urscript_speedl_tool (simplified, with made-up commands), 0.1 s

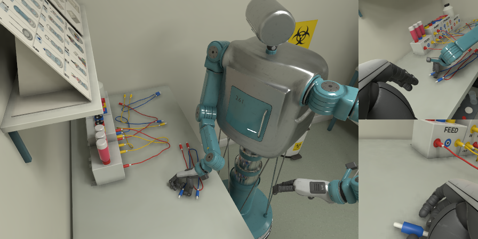R -2 980 670, -26 85 -47, -88 0 48, 19, tips 17 23 106, 17 70 107, 6 43 74. L 374 727 497, -9 92 37, 98 15 -15, 96, tips 15 12 123, 21 -106 124, 4 -106 125. Base. Camera 978, 0 64 77, 100 0 0

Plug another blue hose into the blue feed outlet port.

right: speedl(in_tool([0.000, 0.000, 0.000, 0.00, 0.00, 0.00]), a=5)
right: rq_move(239)
right: set_thumb([0.010, 0.061, -0.021])
right: set_index([0.010, -0.051, -0.031])
right: set_middle([0.000, 0.000, -0.020])
left: speedl(in_tool([0.000, 0.000, 0.000, 0.00, 0.00, 0.00]), a=5)
left: rq_move(0)
left: set_thumb([0.000, 0.000, 0.000])
left: set_index([0.000, 0.000, 0.000])
left: set_middle([0.000, 0.000, 0.000])
set_base([0.000, 0.000, 0.00])
